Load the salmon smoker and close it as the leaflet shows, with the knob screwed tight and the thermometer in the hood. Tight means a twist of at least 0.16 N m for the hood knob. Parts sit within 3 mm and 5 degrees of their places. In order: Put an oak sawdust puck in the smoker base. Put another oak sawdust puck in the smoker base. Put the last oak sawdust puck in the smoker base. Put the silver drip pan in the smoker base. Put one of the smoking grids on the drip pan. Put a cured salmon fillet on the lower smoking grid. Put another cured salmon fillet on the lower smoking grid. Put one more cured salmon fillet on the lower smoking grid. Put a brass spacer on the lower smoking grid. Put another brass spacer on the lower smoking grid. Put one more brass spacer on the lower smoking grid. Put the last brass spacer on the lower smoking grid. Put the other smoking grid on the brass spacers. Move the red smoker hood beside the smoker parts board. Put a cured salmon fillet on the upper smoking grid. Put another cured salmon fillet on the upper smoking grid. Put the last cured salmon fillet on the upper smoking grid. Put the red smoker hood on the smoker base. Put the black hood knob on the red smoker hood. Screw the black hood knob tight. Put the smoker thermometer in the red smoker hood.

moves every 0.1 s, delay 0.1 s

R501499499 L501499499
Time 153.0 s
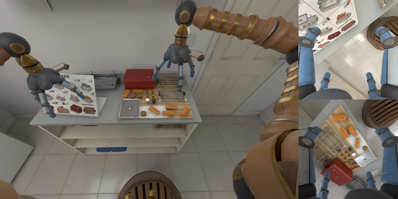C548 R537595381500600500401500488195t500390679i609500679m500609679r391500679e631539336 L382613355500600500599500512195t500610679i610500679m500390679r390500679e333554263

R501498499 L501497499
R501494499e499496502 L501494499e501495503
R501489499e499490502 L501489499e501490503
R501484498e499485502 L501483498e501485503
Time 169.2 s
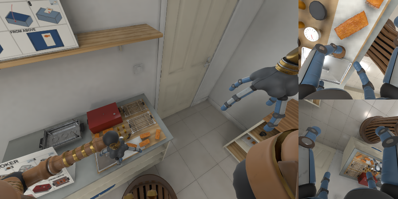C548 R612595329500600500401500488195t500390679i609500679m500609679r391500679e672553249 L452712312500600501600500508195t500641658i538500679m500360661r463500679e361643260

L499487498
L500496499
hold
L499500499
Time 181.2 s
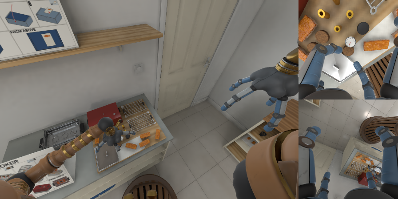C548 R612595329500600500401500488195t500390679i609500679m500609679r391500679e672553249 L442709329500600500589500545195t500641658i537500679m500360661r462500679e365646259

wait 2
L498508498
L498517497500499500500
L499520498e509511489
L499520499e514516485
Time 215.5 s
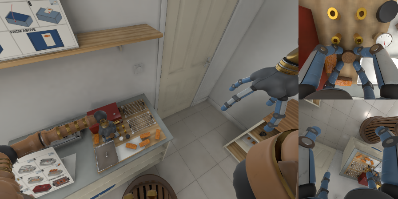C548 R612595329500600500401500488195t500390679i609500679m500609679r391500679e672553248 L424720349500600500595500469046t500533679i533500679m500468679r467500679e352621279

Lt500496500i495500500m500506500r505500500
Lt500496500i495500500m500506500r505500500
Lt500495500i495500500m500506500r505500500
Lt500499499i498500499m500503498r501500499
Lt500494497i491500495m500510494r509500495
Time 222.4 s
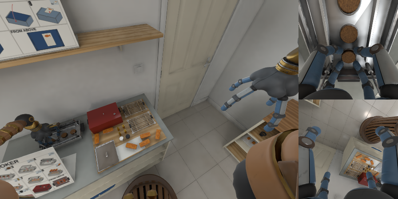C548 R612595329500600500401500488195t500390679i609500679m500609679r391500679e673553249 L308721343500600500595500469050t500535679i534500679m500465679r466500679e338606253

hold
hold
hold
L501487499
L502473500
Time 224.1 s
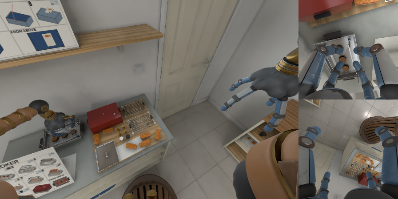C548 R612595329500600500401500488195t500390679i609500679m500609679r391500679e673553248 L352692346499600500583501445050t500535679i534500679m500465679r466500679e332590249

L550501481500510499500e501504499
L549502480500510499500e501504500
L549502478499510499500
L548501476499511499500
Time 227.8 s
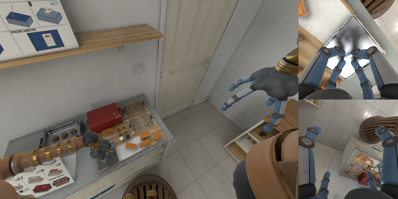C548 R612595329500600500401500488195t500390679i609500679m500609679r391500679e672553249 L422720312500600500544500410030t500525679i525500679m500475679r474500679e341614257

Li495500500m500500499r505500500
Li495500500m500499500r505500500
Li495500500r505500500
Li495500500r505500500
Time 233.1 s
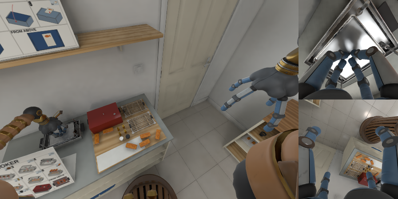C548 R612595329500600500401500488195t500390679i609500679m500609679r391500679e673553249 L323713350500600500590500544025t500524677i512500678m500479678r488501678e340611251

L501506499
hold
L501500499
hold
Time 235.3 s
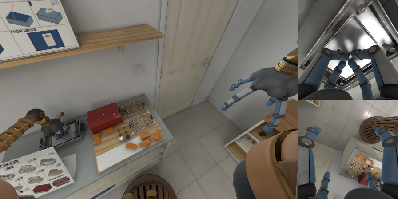C548 R612595329500600500401500488195t500390679i609500679m500609679r391500679e673553248 L323717350500600500590500544026t500524675i511500667m500479673r489500668e341614252

L501488499t500495498i505500504m500508497r495500504e496492500
L500483499t500497499i509500505m500504498r491500505e496492499
L499481499t500500501i508500505m500499501r492500505e496491498
L500486499t500510506i515500508m500485508r485500508
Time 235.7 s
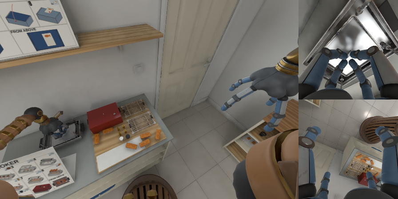C548 R612595329500600500401500488195t500390679i609500679m500609679r391500679e673553248 L323710350499600500590500544018t500521674i518500673m500483672r482500673e339610251

L501494499t500509505m500486507
hold
hold
Lt500501500
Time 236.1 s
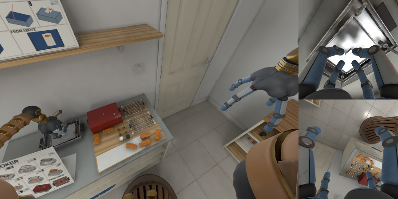C548 R612595329500600500401500488195t500390679i609500679m500609679r391500679e673553249 L323709350500600500590500544040t500530679i530500679m500470679r471500679e339609251

Lt500510498i506500499m500494499r494500499
Lt500514501i513500503m500492500r487500503
Lt500516502i514500504m500491501r486500504
Lt500519503i514500504m500489502r485500504
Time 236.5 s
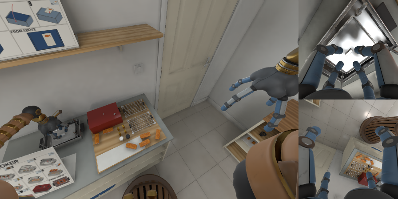C548 R612595329500600500401500488195t500390679i609500679m500609679r391500679e673553249 L323709350500600500590500544057t500541679i538500680m500464678r463500680e339609251

Lt500518501i515500503m500489502r485500503
Lt500517500i515500502m500489501r485500502
Lt500517499i515500502m500489501r485500502
Lt500517498i515500501m500489500r485500501
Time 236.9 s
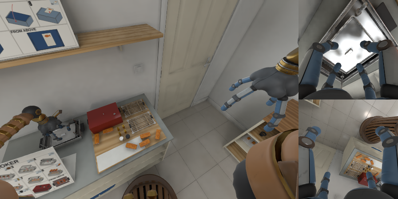C548 R612595329500600500401500488195t500390679i609500679m500609679r391500679e673553249 L323709350500600500590500544091t500562681i555500684m500452680r445500684e339609251

Lt500515499i515500501m500489501r485500501
Lt500509499i515500500m500489500r485500500
Li516500500m500489500r484500500
Li516500499m500490499r484500499
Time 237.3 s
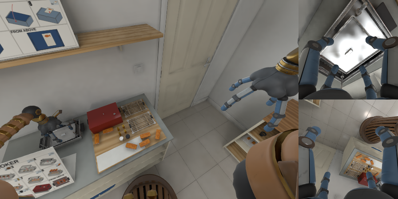C548 R612595329500600500401500488195t500390679i609500679m500609679r391500679e673553249 L323709350500600500590500544120t500579679i573500685m500439681r427500685e339609251

Li516500498m500490499r484500498
L501492499i517500497m500489499r483500497
L501481499i517500496m500489498r483500496
L507470500500502500500i517500496r483500496
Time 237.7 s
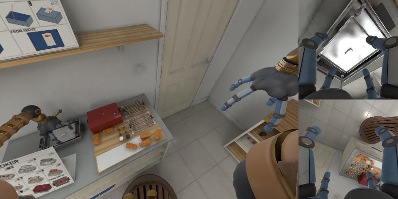C548 R612595329500600500401500488195t500390679i609500679m500609679r391500679e673553248 L324705350500600500590500544135t500580679i595500683m500425680r405500683e338608250

L517462502500505500500i517500495m500495499r483500495e493481499
L530465505500508500500i517500494r483500494e494482502
L542477507500511500500i516500493r485500493e497490507
L550490509499513499500i514500493r487500493e500496513
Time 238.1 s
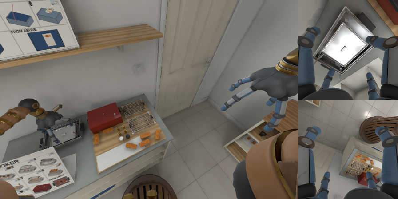C548 R612595329500600500401500488195t500390679i609500679m500609679r391500679e673553249 L333693352499600501594501535139t500580679i613500677m500421679r387500677e336602249

L552496510499514499500i510500495r490500495e502500517
L553498510500515499500t500499500e503501518
L553498509500515499500t500497499
L552497509500514500500t500496499
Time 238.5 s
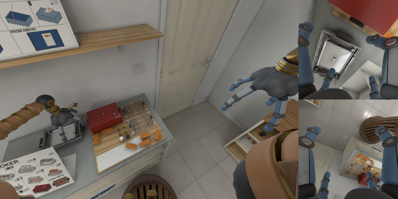C548 R612595329500600500401500488195t500390679i609500679m500609679r391500679e673553248 L356691356499600500599500513139t500579679i624500671m500420679r375500671e336601254

L552498509500514500500e506502525
L552498509500514499500t500502500e507501528
L552498509500514499500t500504501e509502531
L552498509500515499500e510502531
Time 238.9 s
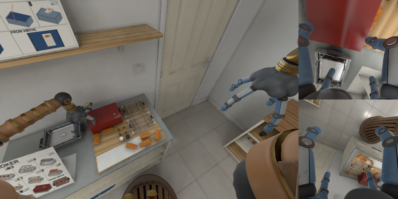C548 R612595329500600500401500488195t500390679i609500679m500609679r391500679e672553248 L380690361500600500600501491137t500577678i625500671m500420679r375500671e338602265

L552498509500515500500e512502533
L552498509500514500500e514503534
L552498509500514499500e515503534
L552498509500514499500e517502536
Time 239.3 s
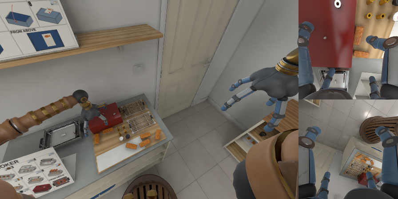C548 R612595329500600500401500488195t500390679i609500679m500609679r391500679e672553248 L406689366499600500594501466140t500580679i625500671m500420679r375500671e345603283

L552498509500514499500e520502537
L552497509500514499500e522501537
L551498509500514500500e524502536
L551498509501515500500e527503536
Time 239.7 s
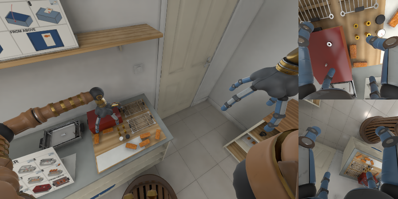C548 R612595329500600500401500488195t500390679i609500679m500609679r391500679e672553248 L427689370500600500586500449140t500580679i625500671m500420679r375500671e352603295

L551498509501515499500e529501536
L551498508500514499500e531500536
L551498508500514499500e534500535
L551498509501514499500e536500533
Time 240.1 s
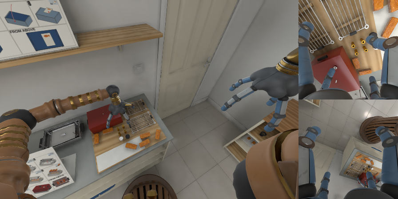C548 R612595329500600500401500488195t500390679i609500679m500609679r391500679e672553248 L450688374500600500572500431140t500580679i625500671m500420679r375500671e364603311

L551498509501514499500e538500532
L550504509500514500500e539502529
L548512508500514500500e541506525
L540523506501511499500e537511518
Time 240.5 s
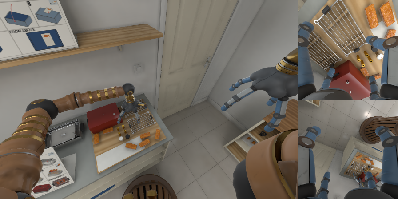C548 R612595328500600500401500488195t500390679i609500679m500609679r391500679e672553248 L473689379499600499555500416140t500580679i625500671m500420679r375500671e381603326

L528535504501508499500e529517509
L515537502501505499500e520518503
L505529500
L499518499
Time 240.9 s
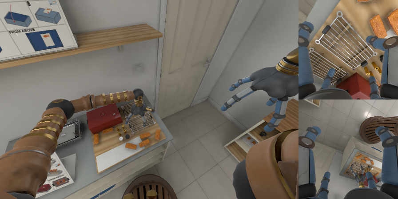C548 R611595328500600500401500488195t500390679i609500679m500609679r391500679e671552248 L484704380500600499545499411140t500580679i625500671m500420679r375500671e395609331

hold
hold
L499499499
hold
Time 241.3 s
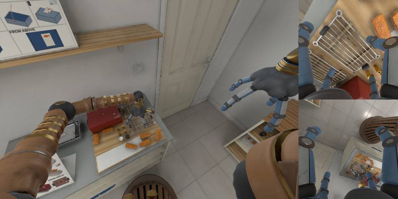C548 R612595328500600500401500488195t500390679i609500679m500609679r391500679e672553248 L484707381500600500545500411140t500580679i625500671m500420679r375500671e396611330

hold
hold
L498499499
hold
L498499499
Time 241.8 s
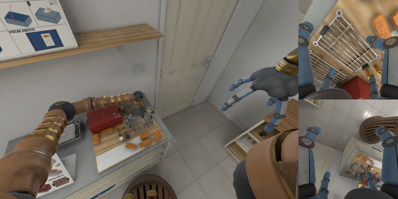C548 R612595328500600500401500488195t500390679i609500679m500609679r391500679e672553248 L484707381500600500546500411140t500580679i625500671m500420679r375500671e395612330

hold
hold
L500507498
L500516498
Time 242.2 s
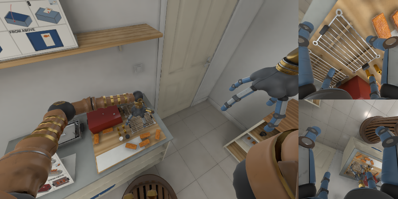C548 R612595328500600500401500488195t500390679i609500679m500609679r391500679e672553248 L484707381500600500546500411140t500580679i625500671m500420679r375500671e395612330

L499520498
L499519499e506507499
L499515499
L499510499
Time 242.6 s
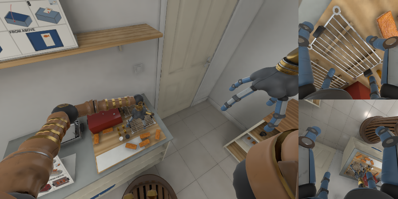C548 R612595328500600500401500488195t500390679i609500679m500609679r391500679e672553248 L484716381500600500546500411140t500580679i625500671m500420679r375500671e397615329

L500505498
L500501498
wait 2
Li485500507r515500507
Lr514500506
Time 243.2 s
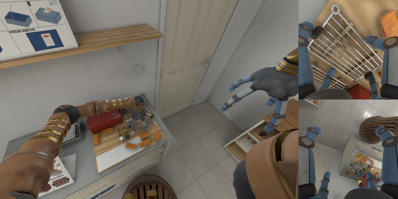C548 R612595328500600500401500488195t500390679i609500679m500609679r391500679e672553248 L484718381500600500546500411140t500580679i625500671m500420679r375500671e398617329

Li484500507r514500506
Li484501507r516501507
Lr516501507
hold
Li484500507
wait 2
L499488499
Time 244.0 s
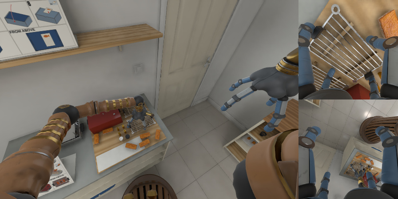C548 R612595328500600500401500488195t500390679i609500679m500609679r391500679e672553248 L484718381500600500546500411140t500580679i622500673m500420679r379500673e398617329

L499475499
L499462499e494481507
L498453498e492475508
L491449498e486475504
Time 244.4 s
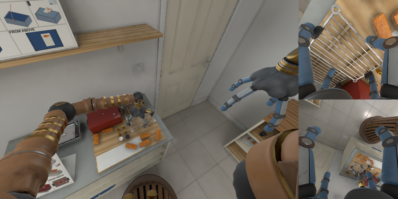C548 R612595328500600500401500488195t500390679i609500679m500609679r391500679e672553248 L484706380500600500545500411140t500580679i622500673m500420679r379501673e395612330

L481453496e480478499
L466468493e471483490
L455482491e465489482
L449492490e463493477
